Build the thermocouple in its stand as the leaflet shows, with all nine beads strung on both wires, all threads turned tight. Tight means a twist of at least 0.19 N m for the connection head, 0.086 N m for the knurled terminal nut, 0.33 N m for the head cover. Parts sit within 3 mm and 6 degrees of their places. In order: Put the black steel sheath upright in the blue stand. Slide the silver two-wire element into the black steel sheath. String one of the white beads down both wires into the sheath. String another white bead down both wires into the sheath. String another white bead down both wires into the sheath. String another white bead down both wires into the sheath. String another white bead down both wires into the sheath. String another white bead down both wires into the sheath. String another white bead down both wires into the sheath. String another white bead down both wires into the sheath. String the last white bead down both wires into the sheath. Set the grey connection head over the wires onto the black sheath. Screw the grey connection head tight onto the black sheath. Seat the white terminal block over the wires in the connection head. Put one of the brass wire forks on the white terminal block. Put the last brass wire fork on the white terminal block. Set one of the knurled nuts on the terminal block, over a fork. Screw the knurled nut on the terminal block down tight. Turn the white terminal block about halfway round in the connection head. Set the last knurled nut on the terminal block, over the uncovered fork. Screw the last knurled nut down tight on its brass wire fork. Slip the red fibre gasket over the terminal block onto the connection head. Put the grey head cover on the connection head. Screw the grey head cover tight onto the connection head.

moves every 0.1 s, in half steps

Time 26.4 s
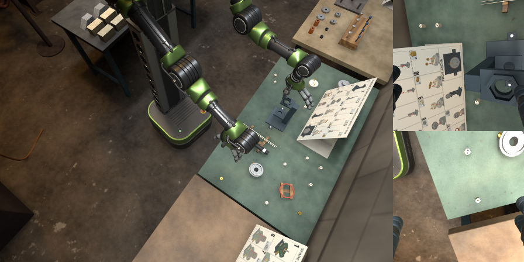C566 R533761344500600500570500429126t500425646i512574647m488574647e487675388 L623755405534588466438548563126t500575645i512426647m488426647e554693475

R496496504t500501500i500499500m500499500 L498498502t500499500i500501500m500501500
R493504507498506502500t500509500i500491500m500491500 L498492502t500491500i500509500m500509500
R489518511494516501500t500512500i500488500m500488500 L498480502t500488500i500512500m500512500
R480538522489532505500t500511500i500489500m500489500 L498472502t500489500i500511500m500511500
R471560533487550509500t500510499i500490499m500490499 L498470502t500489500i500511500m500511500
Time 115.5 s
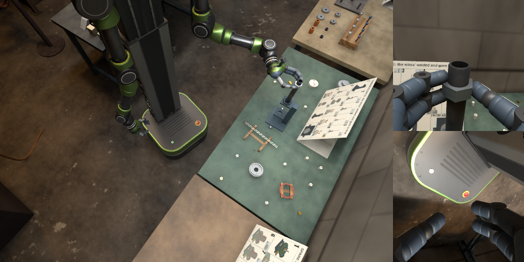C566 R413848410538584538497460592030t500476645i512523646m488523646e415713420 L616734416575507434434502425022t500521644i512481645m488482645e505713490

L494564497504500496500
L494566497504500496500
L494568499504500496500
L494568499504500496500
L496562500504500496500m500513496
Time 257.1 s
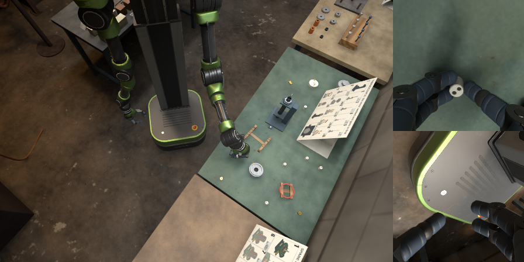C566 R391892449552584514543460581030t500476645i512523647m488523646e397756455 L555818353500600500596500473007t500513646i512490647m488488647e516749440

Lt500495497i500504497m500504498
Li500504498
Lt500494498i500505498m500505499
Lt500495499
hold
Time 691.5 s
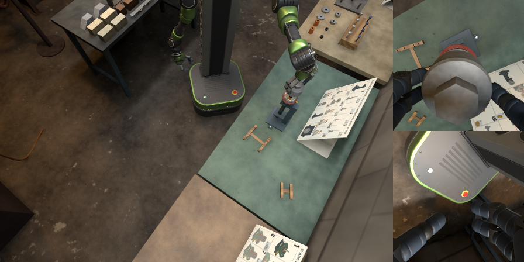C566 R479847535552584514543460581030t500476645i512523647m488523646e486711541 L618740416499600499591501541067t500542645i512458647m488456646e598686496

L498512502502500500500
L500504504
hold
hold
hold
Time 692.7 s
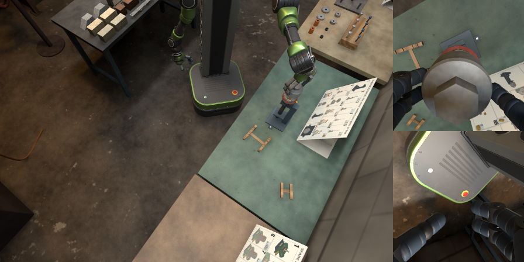C566 R480847535552584514543460581030t500476645i512523647m488523646e486711541 L618742416499600500591501541067t500542645i512458647m488456646e598685495

L504516500502492500500
L504528500
L504534500
L502536504
L500532504
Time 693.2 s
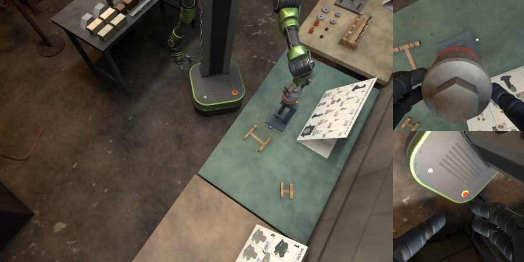C566 R480847535552584514543460581030t500476645i512523647m488523646e486711541 L619748415499600501590500545067t500542645i512458647m488456646e599683493

L500520504
hold
hold
hold
hold
L500500502498500498500
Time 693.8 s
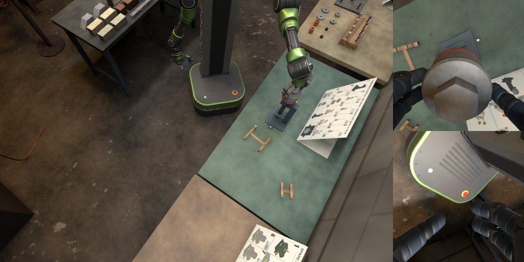C566 R480847535552584514543460581030t500476645i512523647m488523646e486711541 L619751416499600501590500545067t500542645i512458647m488456646e599683493

L500502502
L498506502
L500506502
L500504502
hold
hold
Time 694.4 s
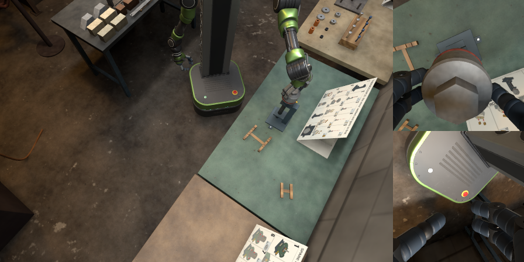C566 R479847535552584514543460581030t500476645i512523647m488523646e486711541 L619753415500600500590500545067t500542645i512458647m488456646e599683493

L500500504500520500500t500483498i500515498m500515499
L502500504500544498500t500494500i500505500m500505500
L502498504500576498500t500499500i500501500m500501500
L504498504500598496500t500499500i500501500m500501500
L504496502500612496500t500499500i500501500m500501500
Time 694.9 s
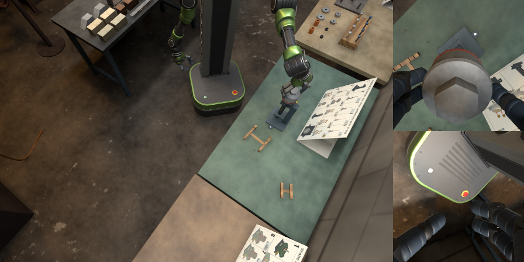C566 R479847535552584514543460581030t500476645i512523647m488523646e486711541 L619753415500600500599500511070t500543645i512456647m488455647e598689500

L504496500498618496500t500496500i500502500m500503500
L502496498498620496500t500492500i500506500m500506500
L502498498496618498500t500487499i500510499m500510500
L500498498496612498500t500486498i500511499m500511499
L500498498498600500500t500490499i500508500m500508500
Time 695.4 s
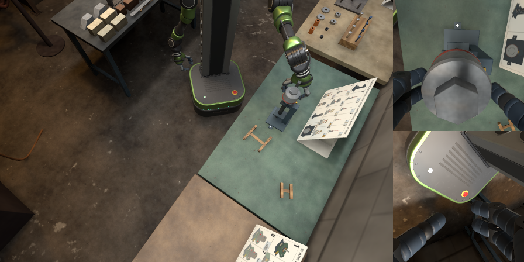C566 R480847535552584514543460581030t500476645i512523647m488523646e486711541 L619753415502600499574498433068t500542645i512457647m488456647e599699514

L498500502500576500500t500497500i500502500m500502500
L498502504502548502500t500501500i500499500m500499500
L498502504502508502500t500503500i500497500m500497500
L498502504500468502500t500504500i500496500m500496500
L502498502496420500500t500504500i500495500m500495500
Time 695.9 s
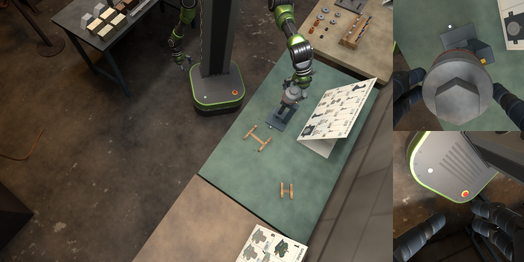C566 R480847535552584514543460581030t500476645i512523647m488523646e486711541 L618753415500600500553500415074t500545645i512454647m488453647e600700516

L504494500494384497500i500497500m500498500
L506492501494362495500t500503500i500499500
L506492503497354494500
L505494507498352496500
L503494510502352496500t500495500i500504500m500504500
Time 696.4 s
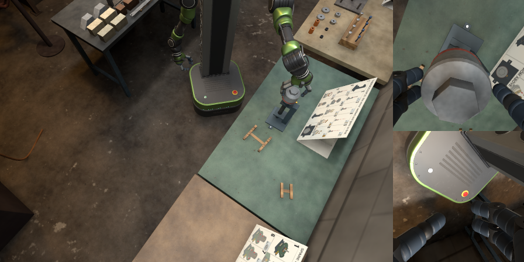C566 R479847535552584514543460581030t500476645i512523647m488523646e486711541 L619753415502600498600498491081t500549645i512452647m488451647e597693504

L501494512502360498500m500505500
L499496510504372500500t500495500i500504500m500505500
L499498508502398502500t500497500i500499500m500505500
L500500504500432504500t500495500i500503500m500504500
L500500502500484504500t500488499i500509500m500510500
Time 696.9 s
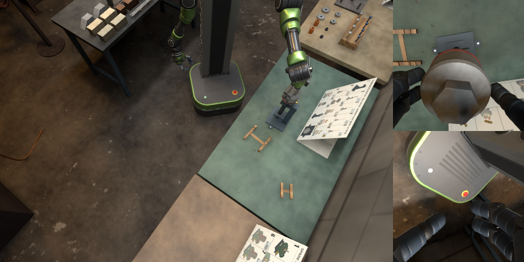C566 R479847535552584514543460581030t500476645i512523647m488523646e486711541 L619753416502600500576498565073t500544645i512454647m488454647e600677488

L500500502500536504500t500481497i500516499m500516499
L502498504502584500500
L503494506504618496500i500515498
L504494504503638494500t500486498i500512499m500513499
L504494502503646494500t500488499i500511499m500511499
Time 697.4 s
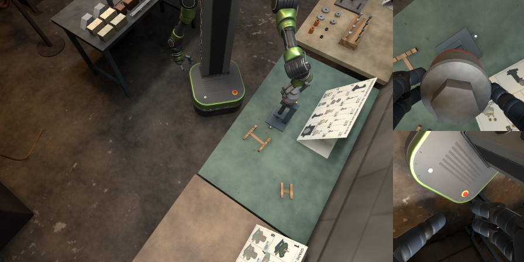C566 R480847535552584514543460581030t500476645i512523647m488523646e486711541 L619753416501600500598499520068t500541645i512456647m488456647e598688498

L504494500501650494500t500490499i500509499m500509499
L502494498499648494500t500491499i500508499
L502494496496640496500t500491499i500507499m500508499
L500496496496624500500t500493500i500505500m500505500
L498498498498596502500t500498500i500502500m500502500
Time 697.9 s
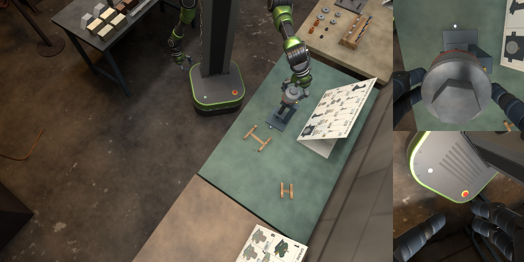C566 R480847535552584514543460581030t500476645i512523647m488523646e486711541 L619753415502600499568498427069t500542645i512456647m488456646e599699515

L498500502500562504500t500501500i500499500m500499500
L496500504502516502500t500502500i500498500m500498500
L498500504500470502500t500503500i500496500m500496500
L500498502498422500500t500503500i500495500m500495500
L506494501494386497500t500505500i500498500m500497500
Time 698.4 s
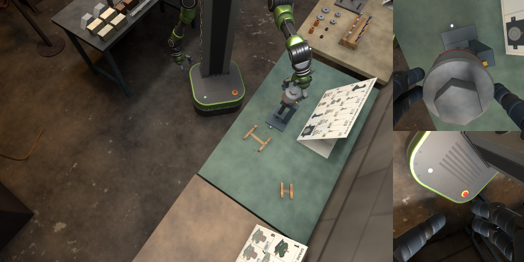C566 R480847535552584514543460581030t500476645i512523647m488523646e486711541 L618753415500600499563499423077t500546645i512452647m488452646e599700515

L506492501494364495500i500499500m500499500
L506492503496354496500t500502500
L503494506498352496500
L503494508500352496500t500496500i500504500m500505500
L501496510502360498500t500495500i500505500
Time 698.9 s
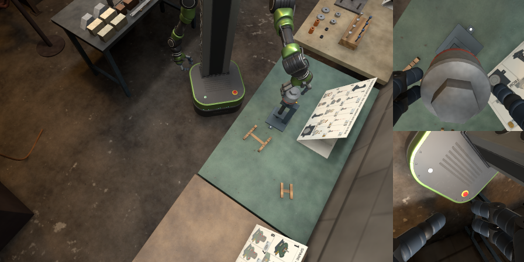C566 R479847535552584514543460581030t500476645i512523647m488523646e486711541 L619753415502600498600498502081t500550645i512451647m488451646e597689500

L499496512502372500500t500495500m500505500
L499498508502400504500t500496500i500505500m500501500
L500500504501432506500t500495500i500504500m500504500
L500500502499484506500t500488499i500509500m500511500
L500500502500534504500t500481497i500515499m500517499
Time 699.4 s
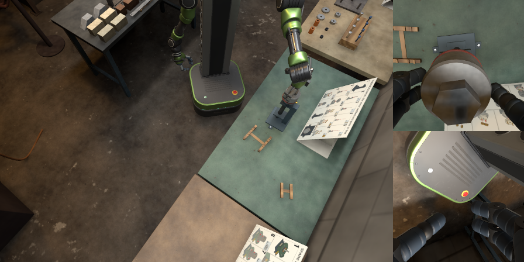C566 R479847535552584514543460581030t500476645i512523647m488523646e486711541 L618753416501600500572499569070t500542645i512456647m488455647e600677488

L502498504502584500500t500488498i500510499m500512499
L503494506504620496500t500491499i500508499m500509499
L506494505503640494500t500494500i500505500m500507500
L506494503501646494500t500496500i500504500m500505500
L504494498499648494500t500497500i500503500m500504500
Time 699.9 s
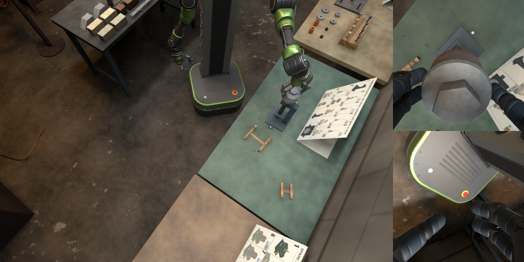C566 R479847535552584514543460581030t500476645i512523647m488523646e486711541 L619753416501600500600499498069t500542645i512457647m488455647e597691502

L504494496499648494500
L502496496496638496500t500495500m500505500
L500496496496624500500t500496500m500504500
L498500498498594502500t500499500i500501500m500501500
L496502500502562504500t500501500i500499500m500499500
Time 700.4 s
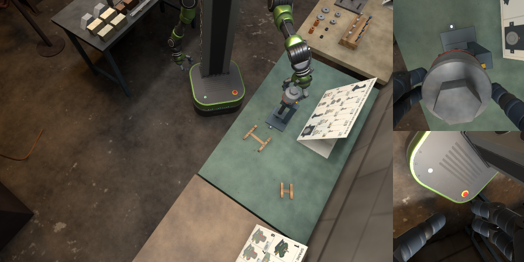C566 R480847535552584514543460581030t500476645i512523647m488523646e486711541 L619753415502600499558498418070t500543645i512457647m488455647e599700516

L496502502502516504500t500502500i500498500m500498500
L498500502500472502500t500503500i500496500m500496500
L502498502498422500500t500504500i500495500m500495500
L504494500494386497500i500497500m500498500
L506492501494362495500t500504500
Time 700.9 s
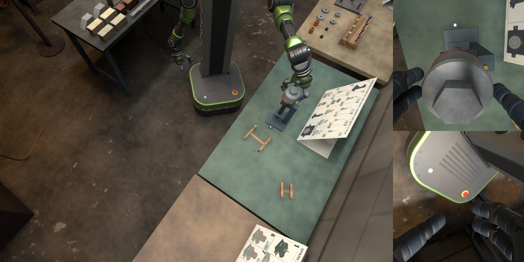C566 R479847535552584514543460581030t500476645i512523647m488523646e486711541 L619753415500600499576499434079t500547645i512452647m488451647e599699513

L506492503496354496500t500502500
L503494506498352496500
L503494510500352496500t500495500i500503500m500504500
L501496512502358498500i500504500m500505500
L499496512502372500500t500495500m500505500
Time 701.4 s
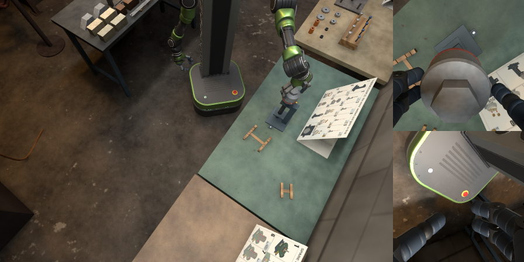C566 R479847535552584514543460581030t500476645i512523647m488523646e486711541 L619753415503600499597498523077t500547645i512453647m488453647e598686496

L499498508502400504500t500497500i500499500m500505500
L498500502499428506500t500495500i500503500
L498502502499458506500t500488499i500509500m500510500
L498500502t500480497i500516499m500516499
Lt500481497i500514499
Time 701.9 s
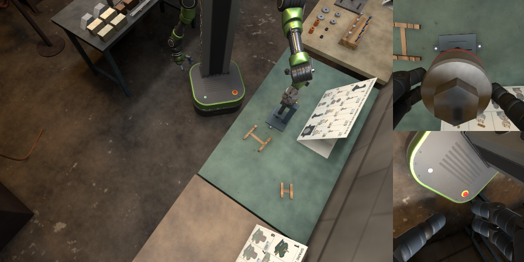C566 R480847535552584514543460581030t500476645i512523647m488523646e486711541 L619753416501600499568500574069t500542645i512456647m488456647e600675487

hold
Lt500486498i500511499m500512499
Lt500489499i500509499m500510499
L500498504500514500500t500491499i500507499m500508499
L500496504502540500500t500492500m500507500
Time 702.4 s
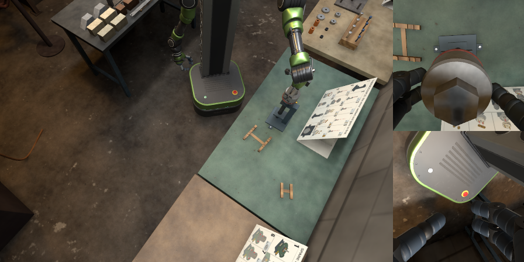C566 R480847535552584514543460581030t500476645i512523647m488523646e486711541 L619753416500600500570500571069t500542645i512456647m488456646e600675486

L501494506502574498500t500492500i500506500
L503492506504610496500t500493500
L503492506503634494500t500491500
L504492504503646494500t500490499i500507499m500508499
L504492500501650494500t500489498i500508499m500509499
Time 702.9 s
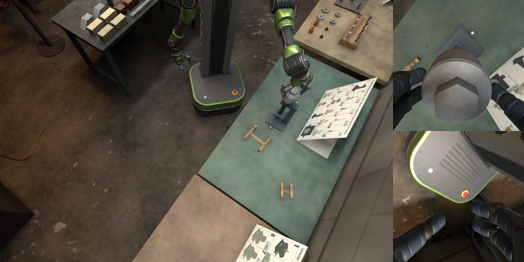C566 R479847535552584514543460581030t500476645i512523647m488523646e486711541 L619753415502600501600498497069t500543646i512456647m488456647e597689500

L502492496499652494500
L503494494496646496500t500489499
L501494494494636497500t500490500i500507500m500508500
L500496496496612502500t500495500i500503500m500504500
L498498500500582504500t500500499i500501500m500501500
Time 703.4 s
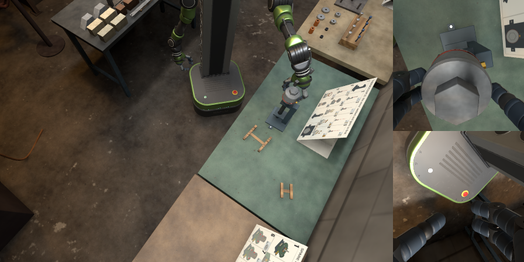C566 R480847535552584514543460581030t500476645i512523647m488523646e486711541 L619753415502600499555498417070t500543646i512456647m488456647e599700515

L496498502502540504500t500502500i500499500m500499500
L498500502502494502500t500503500i500497500m500497500
L500498502498446500500t500504500i500496500m500496500
L502496500494402499500t500505500i500496500m500496500
L504494500494372497500i500498500
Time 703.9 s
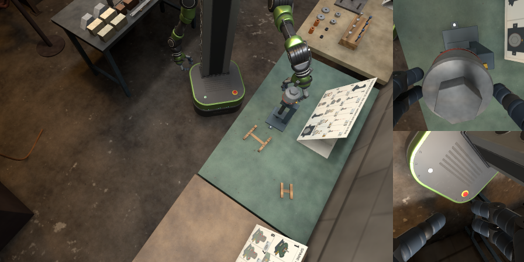C566 R480847535552584514543460581030t500476645i512523647m488523646e486711541 L618753415500600500567499425078t500547645i512452647m488453647e599699514

L506492503494358495500
L506492505497352494500
L505494509501352494500
L503496510502356496500t500495500i500505500m500505500
L501496512502364500500
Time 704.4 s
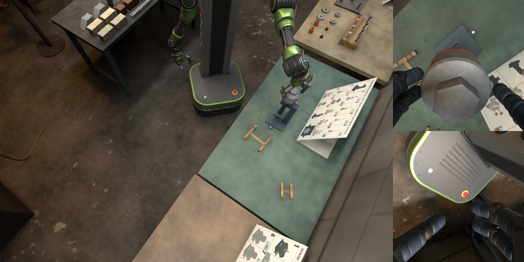C566 R479847535552584514543460581030t500476645i512523647m488523646e486711541 L619753415503600499598497519080t500549645i512452647m488452647e597688499

L499496510502384502500t500495500m500505500
L497498506502412504500t500499500i500501500m500501500
L498500502502458504500t500494500i500504500m500505500
L498502502500510504500t500487499i500510500m500511500
L500500502502562502500t500479497i500516499m500517499
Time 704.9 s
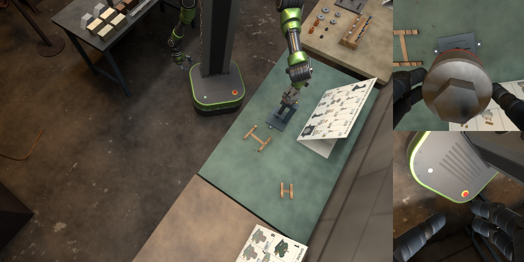C566 R480847535552584514543460581030t500476645i512523647m488523646e486711541 L618753415501600500578499562069t500543645i512457647m488456647e600677488

L503496506502604498500t500486498i500511499m500512499
L505494507502630496500t500486499i500511499m500512499
L506494505503644494500t500489499i500509499m500510499
L504494500501648494500t500491499i500507499m500508499
L504494498499650494500t500493500i500506500m500507500
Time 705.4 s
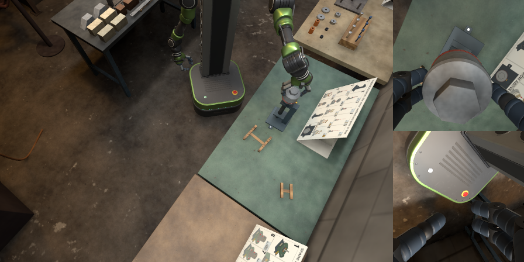C566 R479847535552584514543460581030t500476645i512523647m488523646e486711541 L619753415502600501596498474069t500542645i512457647m488456646e597693504

L502494496496644496500i500505500
L501496494496634498500t500494500m500506500
L500498496498610500500t500497500i500503500m500503500
L498500498500582502500t500500499i500501500m500501500
L496500502500538504500t500501500i500499500m500499500
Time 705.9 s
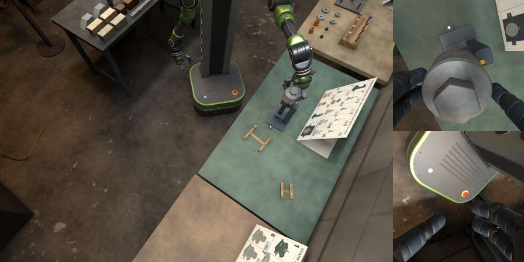C566 R480847535552584514543460581030t500476645i512523647m488523646e486711541 L619753415502600500547499412071t500544645i512456647m488455647e600700516

L496500502500494504500t500503500i500498500m500497500
L500500502500446502500t500504500i500496500m500496500
L504496500496402500500t500506500i500495500m500496500
L506494501494372495500t500504500i500497500m500498500
L506492503495358493500
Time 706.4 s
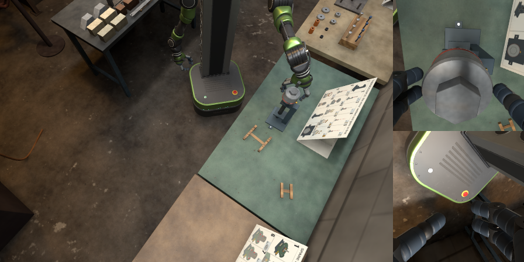C566 R479847535552584514543460581030t500476645i512523647m488523646e486711541 L619753415501600499585499448081t500549645i512452647m488451647e599698512

L506492505497352494500
L503494508500350496500
L503496510502354498500t500495500i500504499m500505500
L501496512502364498500
L499496510502384500500t500495500i500504500
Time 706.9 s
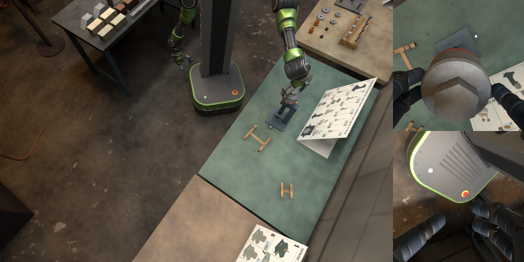C566 R479847535552584514543460581030t500476645i512523647m488523646e486711541 L619753416503600500589498546074t500546645i512455646m488454647e598684495

L497498506502414504500t500499500i500501500m500501500
L498500504502458504500t500494500i500505500m500505500
L498500502500510504500t500487499i500511500m500511500
L500500502502562502500t500479497i500517499m500517499
L503496506502604498500t500482498i500514499m500514499
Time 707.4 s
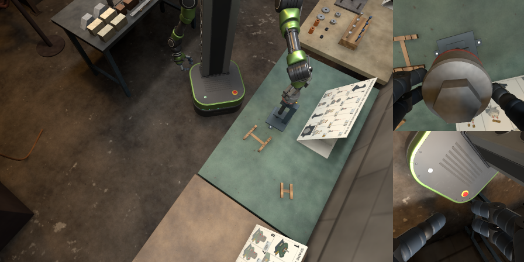C566 R480847535552584514543460581030t500476645i512523647m488523646e486711541 L619753415501600500586499551068t500543645i512457647m488457647e599679490

L503494506502630496500i500514499
L506494505503644494500t500486499i500511499m500511499
L504494500501648494500t500489499i500509499m500509499
L504494498499650494500t500491499i500508499m500508499
L502494496496644496500t500491499i500507499m500507499
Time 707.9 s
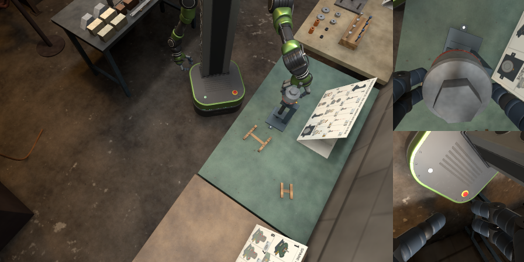C566 R479847535552584514543460581030t500476645i512523647m488523646e486711541 L619753415502600500589498454069t500543645i512457647m488457647e597695508

L500496496496634498500t500492500i500507500
L500498496498610500500t500496500i500504500m500503500
L498500498500580504500t500499500i500500501m500500501
L496500502500538504500t500501500i500499500m500499500
L498500502500494504500t500503500i500498500m500498500
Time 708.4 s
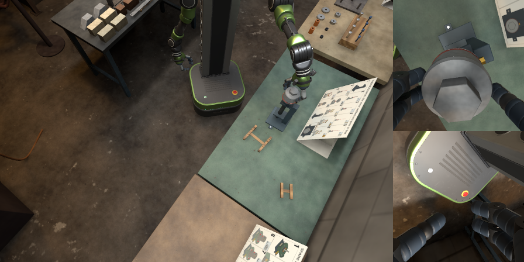C566 R480847535552584514543460581030t500476645i512523647m488523646e486711541 L619753415501600499546499411071t500544645i512455647m488455647e600700516

L500500502500446502500t500504500i500497500m500496500
L502496500496402498500t500506500i500496500m500496500
L506494501494372495500t500504500i500497500
L506492503495358493500
L506492505497352494500
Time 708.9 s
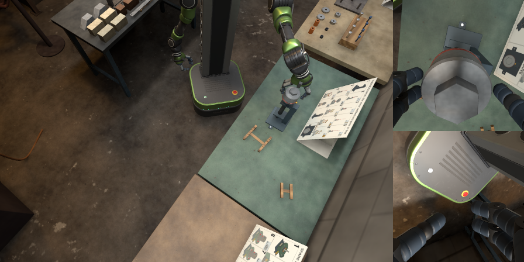C566 R479847535552584514543460581030t500476645i512523647m488523646e486711541 L619753415502600498594498467081t500550645i512452647m488452647e598696510

L503494508500350496500
L503494510502354498500t500495500i500504500m500505500
L501496512502364498500
L499496510502384500500t500495500i500504500
L497500506502414504500t500496500i500505500m500499500
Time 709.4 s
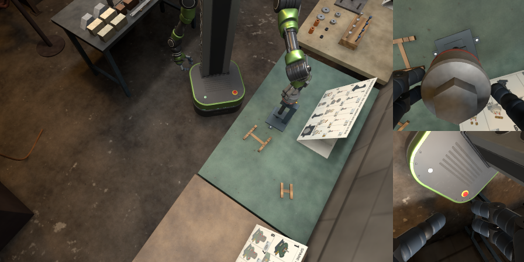C566 R479847535552584514543460581030t500476645i512523647m488523646e486711541 L619753416503600500581498558073t500545645i512455647m488454647e598681492

L496500502499444506500t500495500i500503500m500504500
Lt500488499i500509500m500510500
L498500502t500481497i500514499m500516499
Lm500514499
Li500513498m500514498
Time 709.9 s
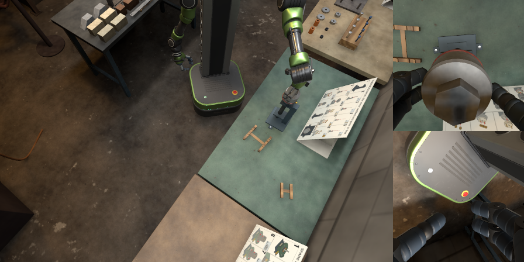C566 R480847535552584514543460581030t500476645i512523647m488523646e486711541 L618754416500600500570500571068t500542645i512457647m488456647e600675486

Lt500487499i500510499m500512499
L500498502500504500500t500491499i500507499m500509499
L500498504500526500500t500493500i500505500m500507500
L502496504500554498500t500494500m500505500
L503494506500592498500i500504500
